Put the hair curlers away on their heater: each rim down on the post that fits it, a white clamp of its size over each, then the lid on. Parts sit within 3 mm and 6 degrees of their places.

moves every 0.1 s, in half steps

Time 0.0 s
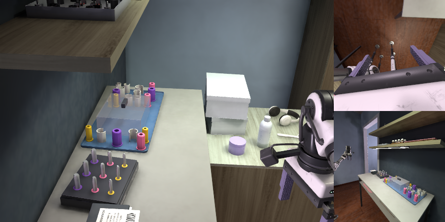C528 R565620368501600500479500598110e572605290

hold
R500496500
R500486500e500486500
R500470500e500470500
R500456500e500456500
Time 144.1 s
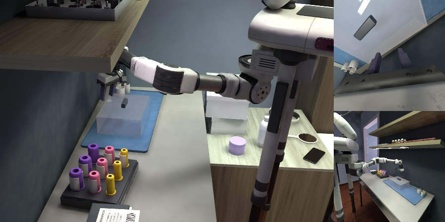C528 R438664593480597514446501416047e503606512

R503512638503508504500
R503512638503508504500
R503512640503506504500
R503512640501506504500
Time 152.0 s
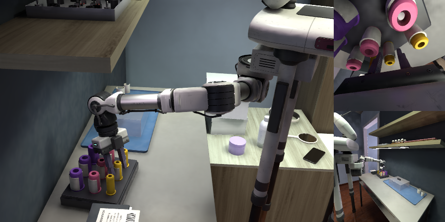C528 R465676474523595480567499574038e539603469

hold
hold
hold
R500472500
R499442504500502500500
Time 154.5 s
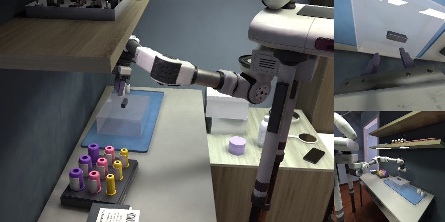C528 R450660597481598493532499405055e502601518

R487500639502572498500
R487500639502570498500
R487500639502568498500
R487500639502566498500
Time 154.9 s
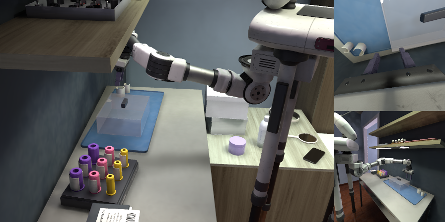C528 R447660625483598503483500401055e497606539

R487504639500562498500
R488512634500558498500
R488536626500554500500
R488556610500548500500
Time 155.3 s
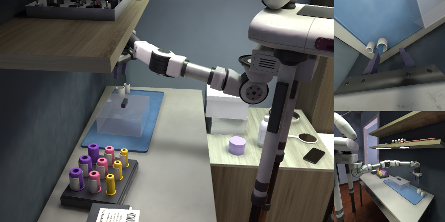C528 R445664651487599508446500416055e498611565

R491570573500536500500
R495564538500526500500
R496540509
R498516502
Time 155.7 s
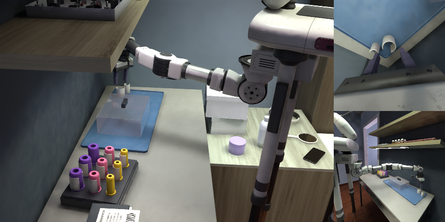C528 R444675659488599510434500425055e501619577

hold
hold
hold
hold
R500512502
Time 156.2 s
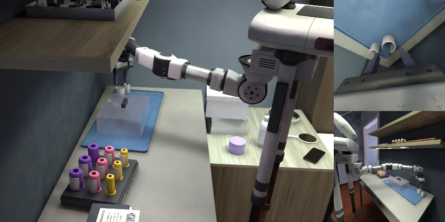C528 R444675659488599510434500425055e501619577

R499528504500498500500
R499552504
R498562502500500500480
R500552500500500500500
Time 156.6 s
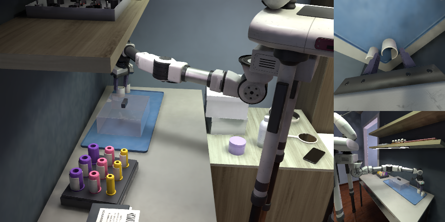C528 R444685659488599510434500425055e501623578

R500530498
R500510500
hold
R500504500
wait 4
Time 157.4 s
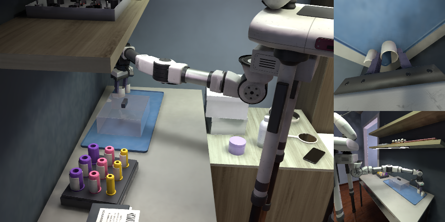C528 R444687659488599510435500424044e501625578

R500476500
R502444498
R500404490500504500500
R500384478500510500500
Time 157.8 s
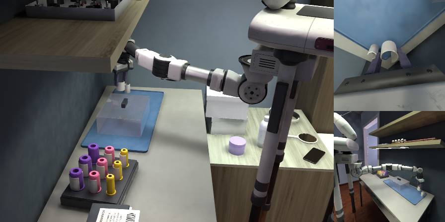C528 R444674658488599510433500425044e500620577

R500384453500520500500
R499398429500528500500
R498428401500534500500
R497458385500538498500
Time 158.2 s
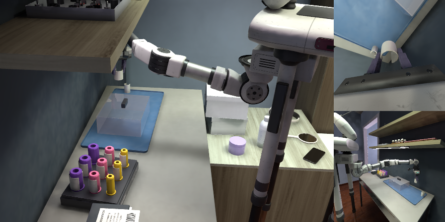C528 R444656643490599513420499440044e498609562

R497484372500542498500
R496496369498544498500
R498502366498546500500
R498502368500548500500
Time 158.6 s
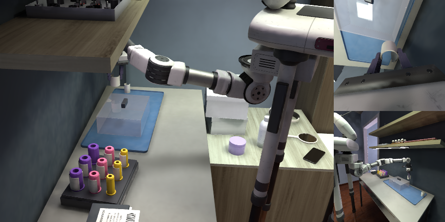C528 R443655617494599515406499467044e496609537

R498502366500548498500
R498502366498550498500
R498502368498550498500
R498502368500552500500e527522412
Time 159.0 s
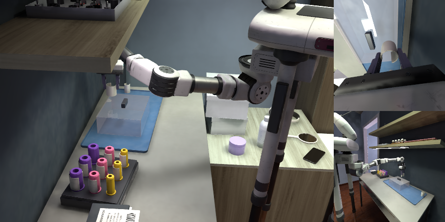C528 R443655591500599516400499500044e500611516

R498502368500552498500
R496502367498550500500
R498502368498550500500
R498502368498550500500
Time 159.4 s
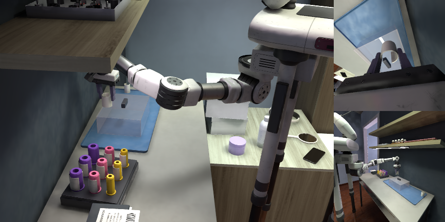C528 R443655564505599515406499535044e506615500

R498500368500550498500
R496500369498548498500
R496500369498546500500e536482455
R498500368498544500500e535478459
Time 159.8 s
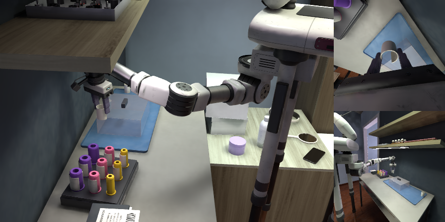C528 R442655538509599512423499563044e513615489

R498498366500542500500e538466463
R496502369500540500500e531476470
R496502369498538500500
R497508372498534500500
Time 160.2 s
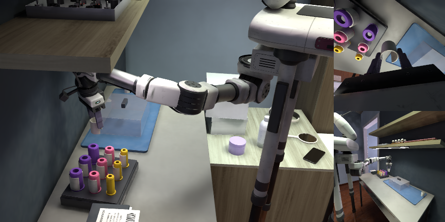C528 R441655511513599510443499582044e520610483

R497512395498526500500
R497518427498518500500
R499514464498510500500
hold
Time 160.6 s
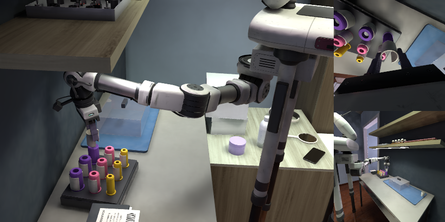C528 R441658498513599508452500588044e522612481

R500500498
hold
hold
R498504500502498498500
R496510501501496496500
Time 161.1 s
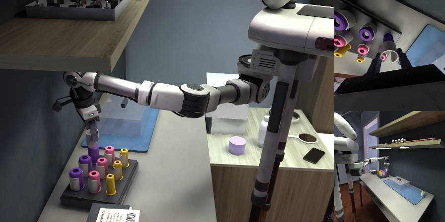C528 R441658498514599508451500587044e522612481

R496520501
R498530500
R500544500
R500556500
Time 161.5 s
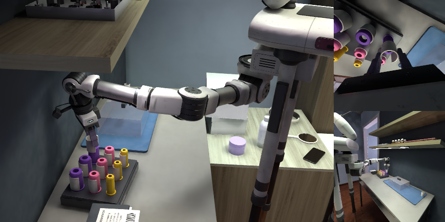C528 R441665498515599508450500587044e521615481

R500564500
R500560500500498500510
R500544500500498500507
R500522500
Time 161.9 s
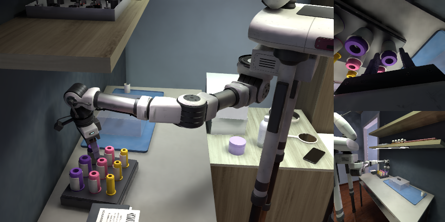C528 R441676498515598508450501586054e521620480

R500508500
hold
hold
hold
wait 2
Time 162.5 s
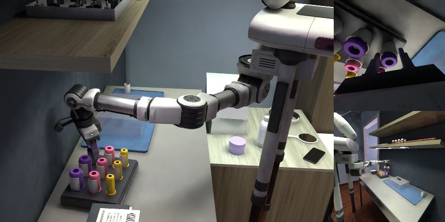C528 R441676498515598508450501586051e521621480

R500472500
R501440504
R502406520500498500500
R504398544500494500496
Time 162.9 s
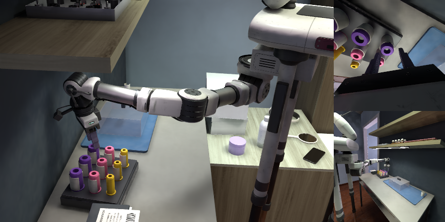C528 R441663501515599508449501586051e521616481

R504416580500488500500e494436521
R508448610502482498500e492450524
R509474628502478498500e483470528
R510490634504476497500e480492526
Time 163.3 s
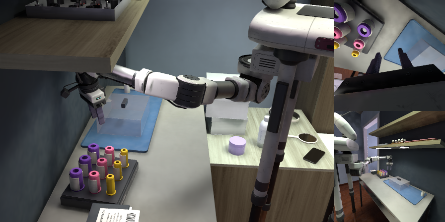C528 R442654519515598510440501580047e519606485

R511498636504476497500e475496531
R512500634504474497500e472494536
R510500634504474499500
R510500634504472499500
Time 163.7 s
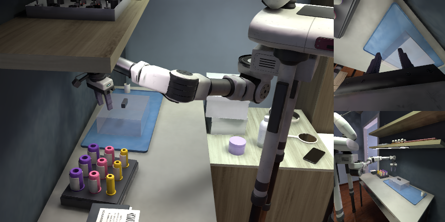C528 R444653549514598515425500567047e513605492

R508500635504472499500
R508500635504470497500
R508500635504470497500e466504559
R510500634504468499500e466506561
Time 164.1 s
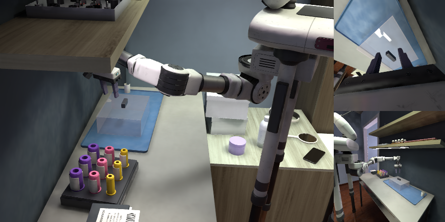C528 R446653576512598519413501550047e507605503

R510500634504468499500
R510498634504468499500
R508498635504468499500
R508500635504470499500
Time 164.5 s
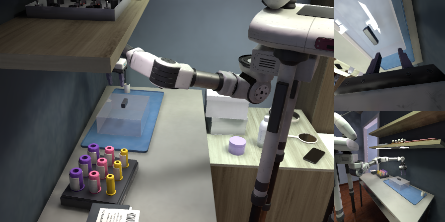C528 R448653603508597523404501529047e501604518

R508500635504470499500
R508500635504470501500
R508498635504470501500
R508498635504470501500
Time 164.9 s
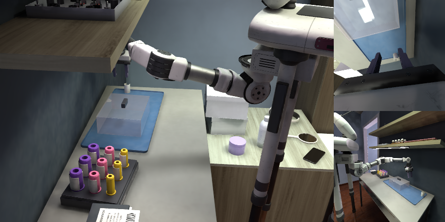C528 R450653630503597526400501509047e497603537

R508500635504472501500
R510502632504474501500
R508514631504474501500
R506532625502476502500
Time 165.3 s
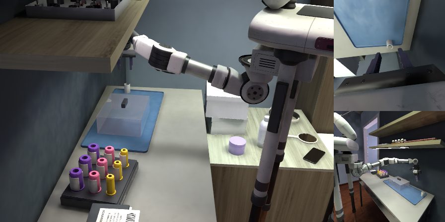C528 R452655657498596528400500490047e498604559

R505564605502478502500
R503590581502480502500
R500592545502484502500
R498574521502490502500
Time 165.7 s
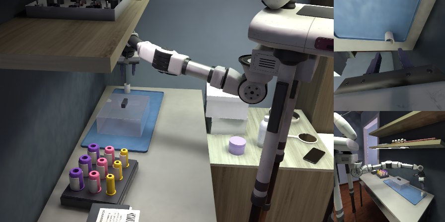C528 R453671671494596528402500478047e501612576

R496542503502494502500
R498518500
R500502500500500500500
hold
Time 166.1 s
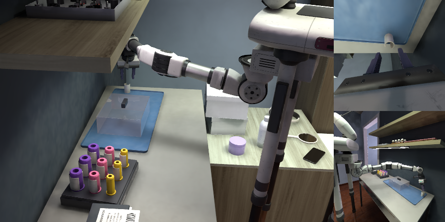C528 R453674671493596529403500477047e500615575

hold
R496512503500498500500
R495526505500496500500
R494538503500496500500
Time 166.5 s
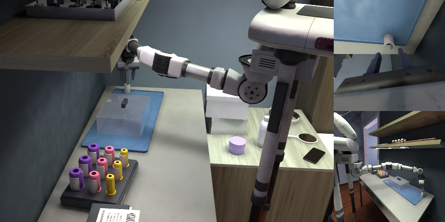C528 R452677672493596528403500475047e501616576

R496540501
R498540498
R500538500500500500476
R500530500
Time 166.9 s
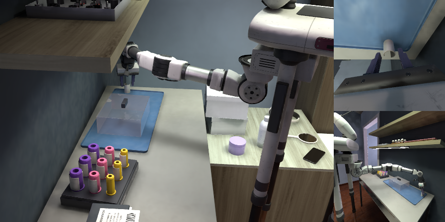C528 R452685672493596528403500475047e500620577

R500520500
R500508500
hold
R500504500
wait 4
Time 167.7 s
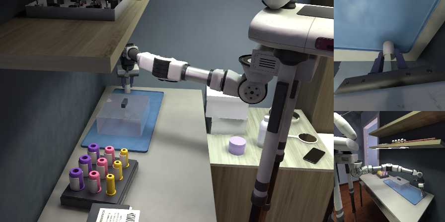C528 R452687672493596528403500475031e500621577

R500474500
R502442498
R502400487500502500500
R503380473500506500500
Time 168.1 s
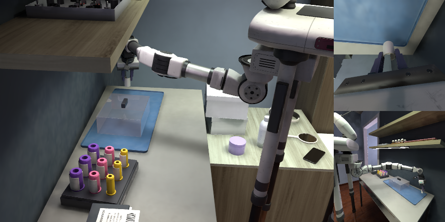C528 R452673670493596528403500475031e500616576

R502380445500512500500
R503398418500516500500
R504434389500518500500
R507464373500520498500
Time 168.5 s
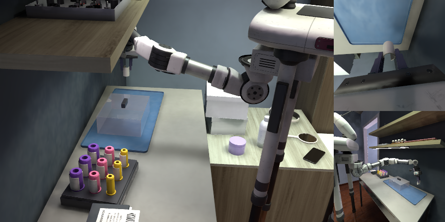C528 R453655653495595530401499486031e498605559

R505490361498522498500e494484365
R507498359498524498500e502492367
R507502359498526498500e511496372
R507502360500526498500
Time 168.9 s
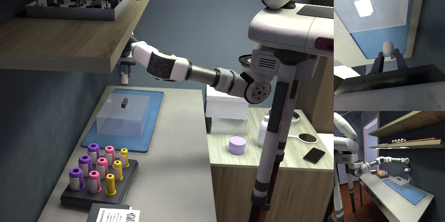C528 R454654626500596529400499502031e498602533

R507504358500526498500
R507504358500526498500
R507502358498528498500
R507502360498528500500
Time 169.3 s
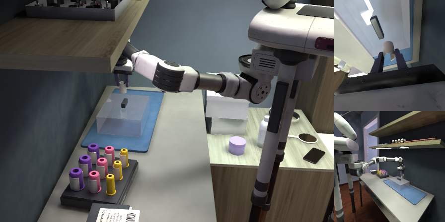C528 R455654601505596529402500518031e504604510

R507504358498528500500
R507502358500528498500
R507502358500530498500
R507502358500530498500
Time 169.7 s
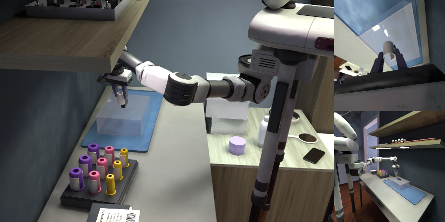C528 R457654570511596527408499539031e513608492

R507502358498530498500
R507502358498528498500
R507502358500528500500
R507502358500528500500
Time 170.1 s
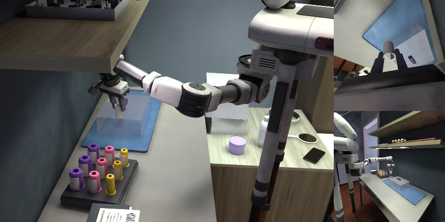C528 R458654545516596525416499554031e523611480

R507502358500528500500
R505502361498528498500e541494468
R505500359498526498500e542474474
R507500358498526500500e537468479
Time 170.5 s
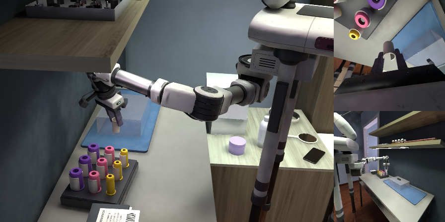C528 R459655517520595522428500569031e531610473

R507500358498524500500e534464486
R505500361498524500500e525478489
R505500361498522500500e515488493
R505502361500522500500
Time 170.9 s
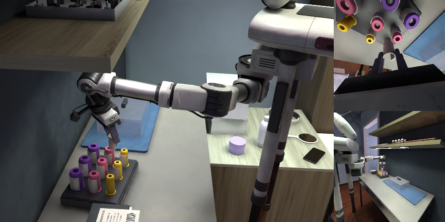C528 R461655486524596518442499581031e536606470

R505504359498520500500
R506506365498518500500
R504514389498514500500
R502520422498510500500
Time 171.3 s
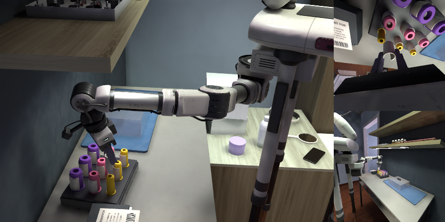C528 R462656461525596515451499587031e536608470

R499516462
R499508486
hold
R500500500
hold
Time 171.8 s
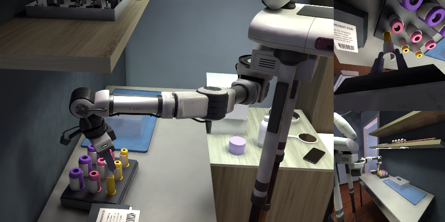C528 R462658458525596514452500588031e535609471

R498502500502498498500
R498506500502496498500
R498516502502496498500
R498524502500498498500
